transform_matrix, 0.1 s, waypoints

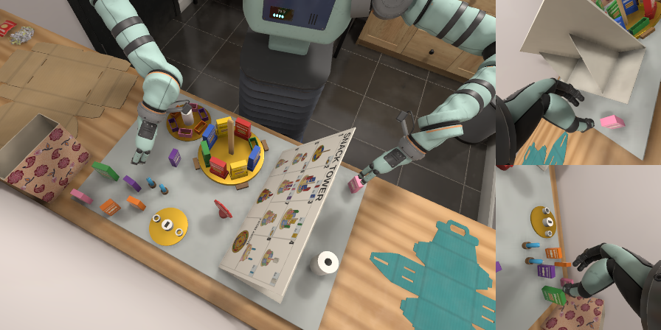R 547 -328 182, 5 -50 -86, 99 11 -1, 36, tips 13 15 105, 20 63 105, 6 63 105. L 461 289 151, -1 0 -100, -71 71 0, 36, tips 13 -15 105, 21 -63 106, 5 -64 106. Base. Camera 831 -10 825, -43 -5 -90, -20 98 4
right matrix: -0.102 0.993 0.051 0.547 0.857 0.114 -0.503 -0.328 -0.505 -0.007 -0.863 0.182; gripper: 0.036; thumb: 0.013 0.015 0.105; index: 0.020 0.063 0.105; middle: 0.006 0.063 0.105
left matrix: -0.706 -0.708 -0.005 0.461 -0.708 0.706 -0.003 0.289 0.005 0.002 -1.000 0.151; gripper: 0.036; thumb: 0.013 -0.015 0.105; index: 0.021 -0.063 0.106; middle: 0.005 -0.064 0.106
base: 0.000 0.000 0.000

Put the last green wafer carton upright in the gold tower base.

right matrix: 0.021 1.000 -0.011 0.564 0.861 -0.024 -0.507 -0.405 -0.507 0.002 -0.862 0.178; gripper: 0.035; thumb: 0.012 0.015 0.104
left matrix: -0.706 -0.708 -0.005 0.461 -0.708 0.706 -0.002 0.290 0.005 0.002 -1.000 0.150; middle: 0.005 -0.063 0.105
